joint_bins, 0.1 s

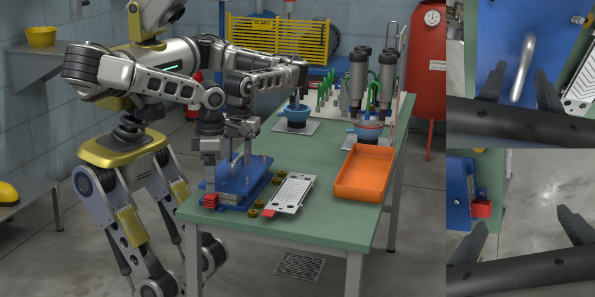R joints 120 43 -125 111 -73 71 21, 411 -190 112, -1 0 -100, 61 -79 0, 96. L joints 82 20 -85 113 84 -95 19, 340 19 79, 0 0 -100, 96 28 0, 40. Torso joints 325. Base. Camera 1244 -1232 708, -57 74 -36, 80 61 0

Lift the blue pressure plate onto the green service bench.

128 128 128 128 128 128 128 223 128 128 128 128 128 128 128 93 128 128 128 128
